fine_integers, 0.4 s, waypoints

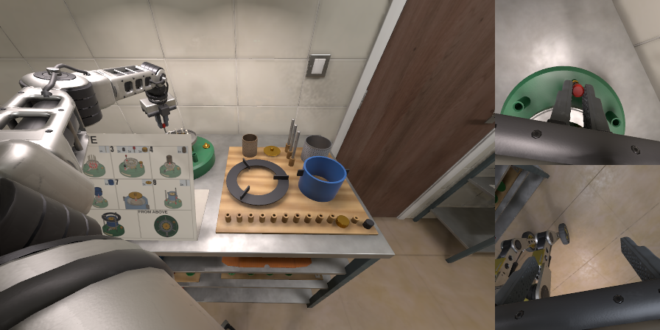R 250 -379 214, 0 0 -100, 0 -100 0, 110. L 452 692 152, 6 34 -94, 99 -17 0, 15. Base. Head 33 41. Camera 111 46 479, 63 41 -66, 54 -84 0
25024,-37879,21370,-31411,6,1,11000,45213,69236,15194,-22070,-18671,-3878,1505,0,0,0,5758,7169

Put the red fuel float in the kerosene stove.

25010,-37919,21352,-31410,6,5,11000,45246,69303,14050,-22101,-18643,-3927,1116,0,-1,2,5753,7166
